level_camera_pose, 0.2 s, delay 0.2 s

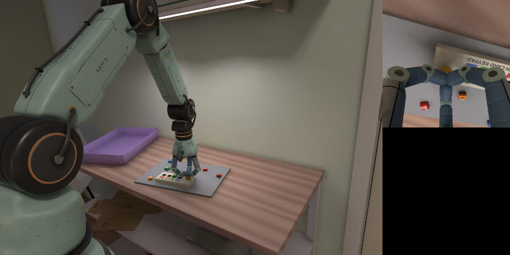R -45 437 826, 1 100 0, -76 0 65, 3, tips 0 -6 129, 4 4 129, -14 8 132. Base. Camera 476, -2 29 96, 100 7 0
R489609456501600500424500565003t500500500i500500500m500500500 B500500500

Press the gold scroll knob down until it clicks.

R489609456501600500424501565000t500501502i496496500m504498498
